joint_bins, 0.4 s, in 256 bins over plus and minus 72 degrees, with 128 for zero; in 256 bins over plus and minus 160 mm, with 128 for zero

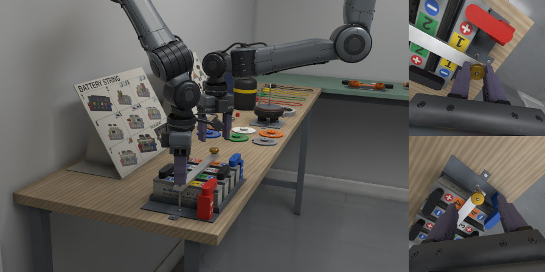R joints -2 1 -107 84 17 -83 -137, -67 120 132, 0 0 -100, 75 -67 0, 68. L joints -56 18 -72 70 51 -20 150, -322 117 96, 1 0 -100, -94 -34 0, 25. Torso joints 768. Base. Camera -1300 -291 516, 90 32 -29, 35 -94 3

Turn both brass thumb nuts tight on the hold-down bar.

126 126 131 116 125 138 129 35 128 128 128 128 128 128 128 0 128 128 128 128
